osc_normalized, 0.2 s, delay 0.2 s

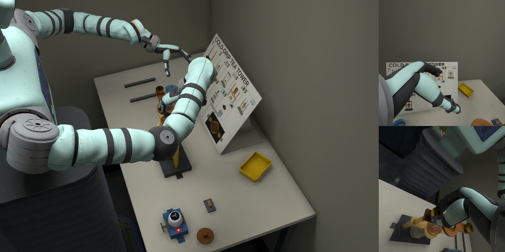R 415 -4 1066, 0 0 -100, -93 37 0, 20, tips 13 21 105, 19 53 106, 3 54 105. L 501 155 1111, 13 -76 -64, -98 -17 0, 81, tips 13 9 103, 17 -88 105, 3 -88 105. Base. Camera 171 -863 2012, 22 63 -75, 94 -35 -1

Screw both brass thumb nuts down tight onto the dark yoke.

[-0.003, -0.003, -0.027, 0.000, 0.000, 0.000, 0.87, 0.000, 0.000, 0.000, 0.000, 0.000, 0.000, 0.000, 0.000, 0.000, 0.000, 0.000, 0.000, 0.000, 0.000, 0.000, -1.00, 0.000, 0.000, 0.000, 0.000, 0.000, 0.000, 0.000, 0.000, 0.000, 0.000, 0.000, 0.000]
